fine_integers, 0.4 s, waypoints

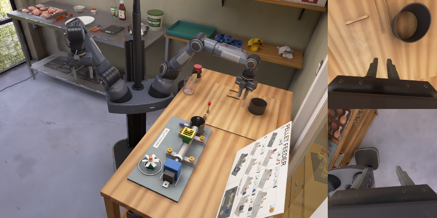R 298 -337 251, 0 0 -100, 0 -100 0, 70. L 459 529 119, 0 0 -100, 88 48 0, 23. Base. Camera 1431 -245 910, -75 23 -62, 26 96 5
29819,-33696,25090,31406,43,39,7006,45914,52877,11945,-16000,-27031,-12,2260,0,0,0

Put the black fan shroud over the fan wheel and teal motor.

29924,-33762,25048,31417,31,7,7006,46044,52794,11914,-15984,-26994,-36,2260,-2200,1311,730
